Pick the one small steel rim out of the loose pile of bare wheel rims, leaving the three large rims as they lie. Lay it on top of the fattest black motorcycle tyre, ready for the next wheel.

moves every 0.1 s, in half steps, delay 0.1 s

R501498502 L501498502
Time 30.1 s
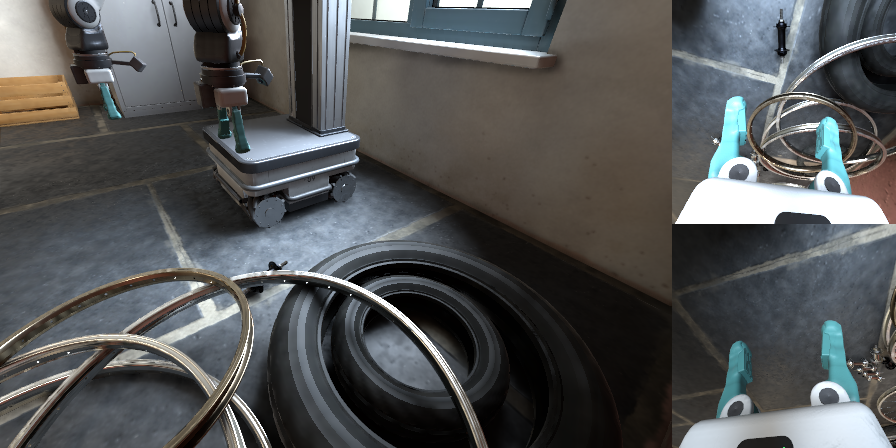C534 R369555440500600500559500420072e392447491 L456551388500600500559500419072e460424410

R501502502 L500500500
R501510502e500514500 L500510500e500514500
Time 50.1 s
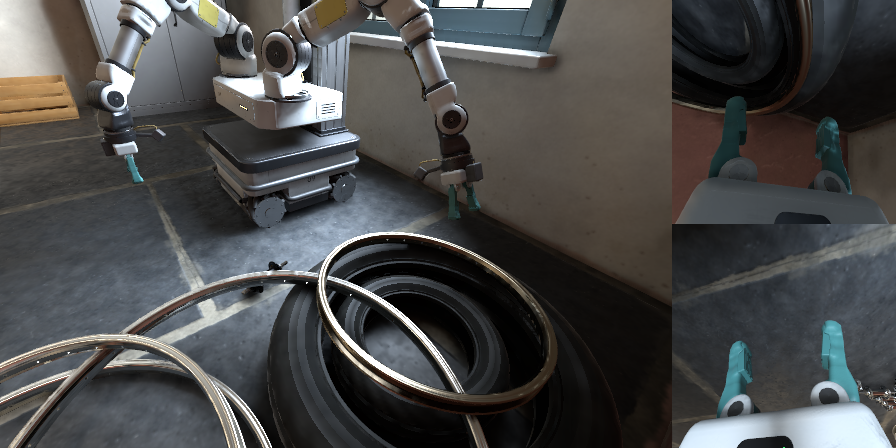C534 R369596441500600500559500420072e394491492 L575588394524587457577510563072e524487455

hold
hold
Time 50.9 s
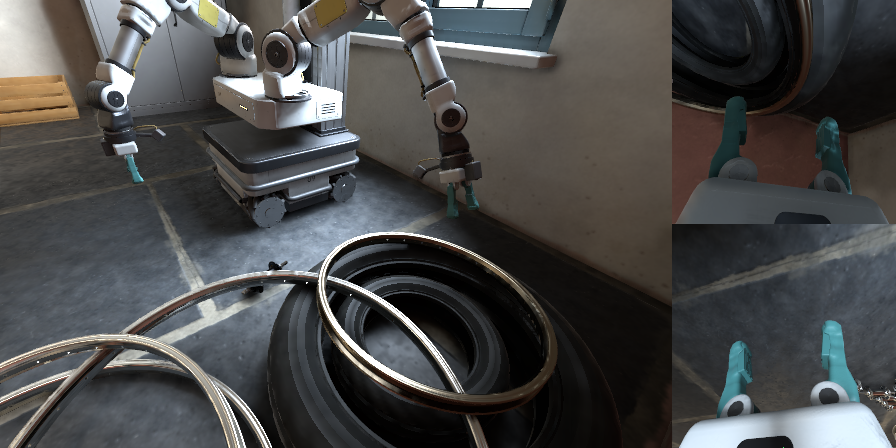C534 R369596440500600500559500420072e394491492 L575588394523587457577510563072e524486455

done
